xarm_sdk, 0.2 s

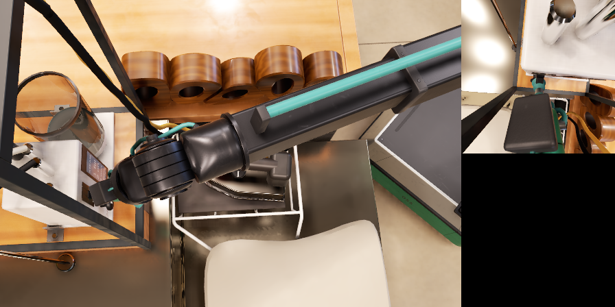R 527 951 216, 45 46 -77, 86 -45 24, 40. Camera 272 914 951, 19 -20 -96, -74 -67 -1
arm.set_servo_cartesian([527.1, 951.4, 216.3, 162.6, -36.6, 73.0])
arm.set_gripper_position(850)

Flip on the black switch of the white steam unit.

arm.set_servo_cartesian([524.7, 948.2, 223.0, 162.6, -36.6, 73.0])
